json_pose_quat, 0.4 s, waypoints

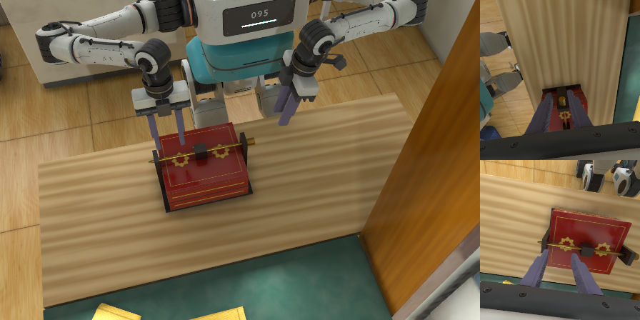R 401 -315 199, 17 -1 -98, 3 100 0, 50. L 415 -22 221, -1 -24 -97, 100 -4 0, 34. Base. Camera 1152 -358 1227, -53 16 -84, 28 96 1
{"right": {"position": [0.401, -0.315, 0.199], "rotation": [0.087, 0.017, 0.996, -0.002], "gripper": 0.050}, "left": {"position": [0.415, -0.022, 0.221], "rotation": [0.084, 0.715, 0.689, -0.085], "gripper": 0.034}, "base": [0.000, 0.000, 0.000]}

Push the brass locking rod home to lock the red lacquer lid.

{"done": true}
